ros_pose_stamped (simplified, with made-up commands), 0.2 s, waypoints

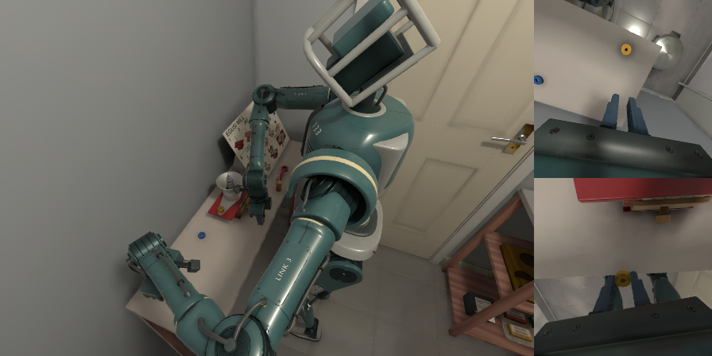R 277 63 62, -8 -1 -100, 18 -98 0, 26. L 382 430 152, -1 0 -100, -15 99 0, 16. Base. Camera 44 593 839, 26 -67 -69, -93 -37 0
right_pose: {position: {x: 0.2767, y: 0.0629, z: 0.0625}, orientation: {x: 0.995, y: 0.089, z: -0.038, w: 0.002}}
right_gripper: {position: 0.0257}
left_pose: {position: {x: 0.3818, y: 0.4303, z: 0.1517}, orientation: {x: 0.075, y: -0.997, z: 0.002, w: 0.005}}
left_gripper: {position: 0.0156}
base: {forward: 0.0000, left: 0.0000, turn_left: 0.000}

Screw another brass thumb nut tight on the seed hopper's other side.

right_pose: {position: {x: 0.2737, y: 0.0452, z: 0.0864}, orientation: {x: 0.985, y: 0.166, z: -0.038, w: 0.007}}
right_gripper: {position: 0.0208}
left_pose: {position: {x: 0.3818, y: 0.4295, z: 0.1518}, orientation: {x: 0.076, y: -0.997, z: 0.004, w: 0.006}}
base: {forward: 0.0004, left: -0.0007, turn_left: -0.001}
